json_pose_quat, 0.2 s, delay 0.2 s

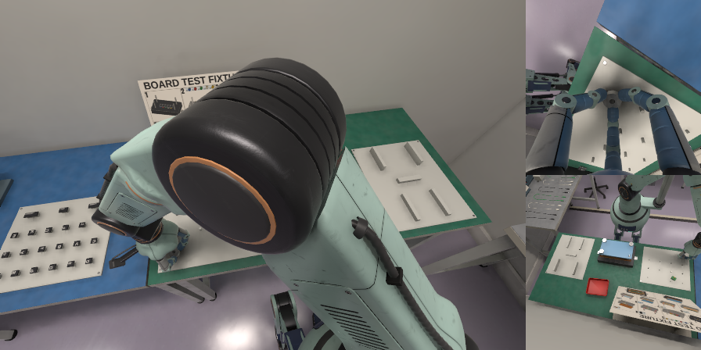R 260 403 27, -1 -1 -100, 100 0 -1, 20, tips 0 -19 146, 15 8 145, -16 9 145. Base. Head -10 56. Camera 51 198 643, 55 -10 -83, -17 -98 0
{"arm": {"position": [0.260, 0.403, 0.027], "rotation": [0.000, -0.706, -0.708, 0.007], "gripper": 0.020, "thumb": [0.000, -0.019, 0.146], "index": [0.015, 0.008, 0.145], "middle": [-0.016, 0.009, 0.145]}, "base": [0.000, 0.000, 0.000], "head": [-0.175, 0.976]}

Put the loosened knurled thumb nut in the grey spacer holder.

{"arm": {"position": [0.260, 0.403, 0.020], "rotation": [-0.001, -0.708, -0.707, 0.004], "gripper": 0.006, "thumb": [0.000, -0.003, 0.137], "index": [-0.001, -0.005, 0.135], "middle": [0.000, -0.004, 0.135]}}
